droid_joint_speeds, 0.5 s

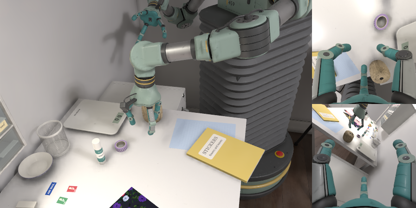R joints 2 40 9 139 -125 69 -129, 431 -189 325, 65 71 -27, 76 -64 13, 142, tips 0 -82 147, 71 41 147, -71 41 147. L joints 91 26 -103 70 -115 88 -19, 628 187 202, 10 0 -99, 79 -61 8, 71, tips 0 43 147, 38 -22 147, -38 -21 147. Torso joints 290. Camera 872 837 811, -32 -72 -61, -88 47 -9

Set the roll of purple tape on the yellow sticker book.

[0.00, 0.00, 0.00, 0.00, 0.00, 0.00, 0.00, 0.00, 0.000, 0.000, 0.000, 0.000, 0.000, 0.000, 0.000, 0.000, 0.000, 0.04, -0.15, -0.06, -0.25, 0.10, -0.02, -0.78, 0.50, 0.000, 0.000, 0.000, 0.000, 0.000, 0.000, 0.000, 0.000, 0.000, 0.000]
